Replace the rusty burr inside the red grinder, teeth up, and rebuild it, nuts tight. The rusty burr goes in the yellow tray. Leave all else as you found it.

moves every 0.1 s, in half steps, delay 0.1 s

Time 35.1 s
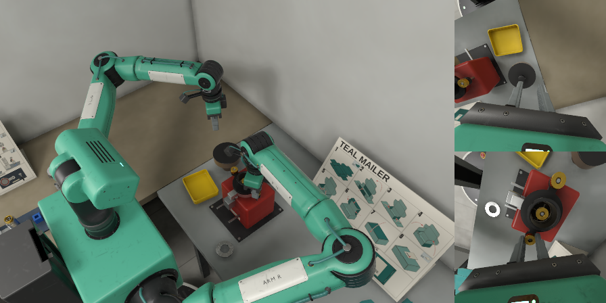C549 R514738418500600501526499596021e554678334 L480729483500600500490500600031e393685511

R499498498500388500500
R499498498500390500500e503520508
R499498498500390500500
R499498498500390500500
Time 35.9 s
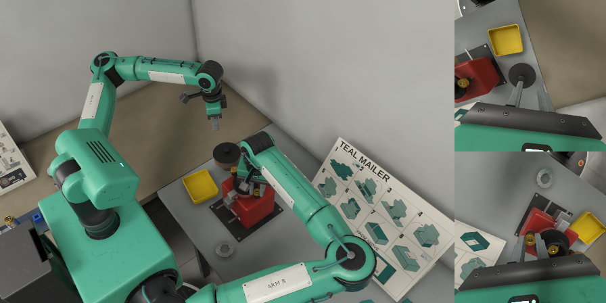C549 R514738418500600500400500508021e557688335 L481729483500600500490500600031e393685511

R499498498500476500500
hold
R498498497500508500500
R499498498500544500500
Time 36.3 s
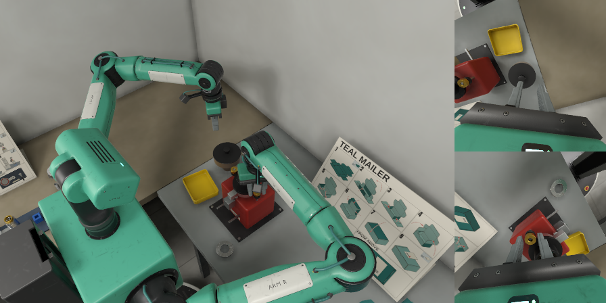C549 R514738418500600500401500489031e557689335 L481729483500600500490500600031e393685511

R500500497500582500500e497486500
R500500497500600500500
R499498496500604500500
R498498497500604500500e496480498
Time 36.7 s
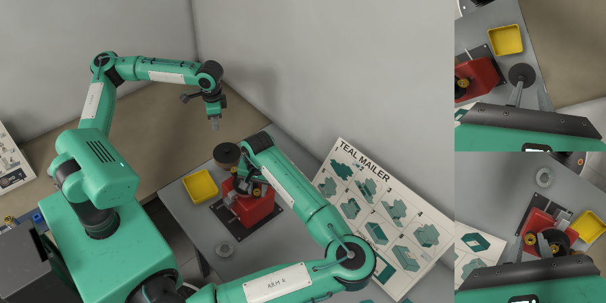C549 R514738418500600500408500539031e556686335 L481729483500600500490500600031e393685511

R498498497500604500500
R499498498500604500500
R500498497500606500500
R500498497500604500500e494478499
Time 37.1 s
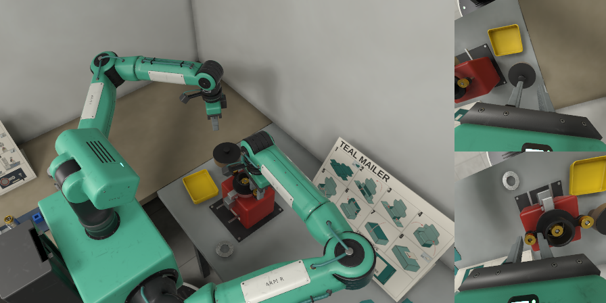C549 R514738418500600500472500596031e555681334 L480729483500600500490500600031e393685511

R500498497500604500500
R499498498500604500500
R498498497500604500500e493478500
R498498497500604500500
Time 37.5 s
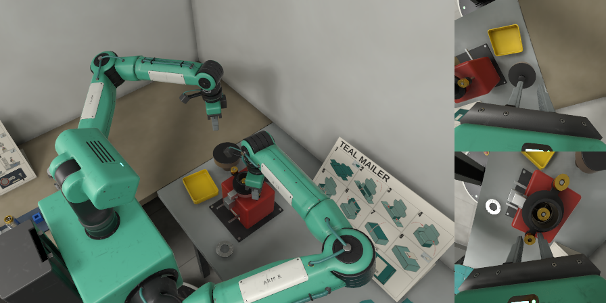C549 R514738418500600500539500592031e554677334 L481729483500600500490500600031e393685511

R500498497499604498500
R500498497499604498500
R499498498502596499500e490474500
R498498497502560499500
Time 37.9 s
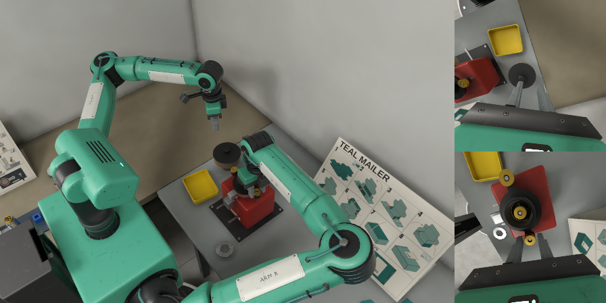C549 R514738418500600500596500530031e552671334 L481729483500600500490500600031e393685511

R499498496500522500500
R500500497500504500500
R500500497500500500469
hold
